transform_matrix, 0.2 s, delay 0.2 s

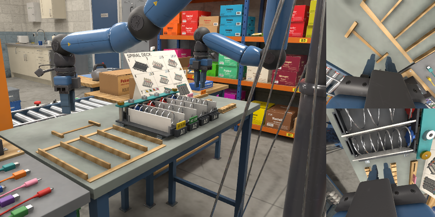R 383 -232 984, 0 1 -100, 99 -12 0, 20. L 650 301 950, 0 0 -100, -48 88 1, 33. Base. Camera -141 920 1219, 51 -82 -27, -85 -53 1
right matrix: 0.121 0.993 -0.001 0.383 0.993 -0.121 0.011 -0.232 0.011 -0.002 -1.000 0.984; gripper: 0.020
left matrix: -0.879 -0.476 -0.004 0.650 -0.476 0.879 0.003 0.301 0.002 0.005 -1.000 0.950; gripper: 0.033
base: 0.000 0.000 0.000

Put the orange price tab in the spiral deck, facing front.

right matrix: 0.121 0.993 0.002 0.419 0.993 -0.121 0.000 -0.324 0.000 0.002 -1.000 0.970
left matrix: -0.879 -0.476 -0.005 0.650 -0.476 0.879 0.004 0.301 0.002 0.006 -1.000 0.950
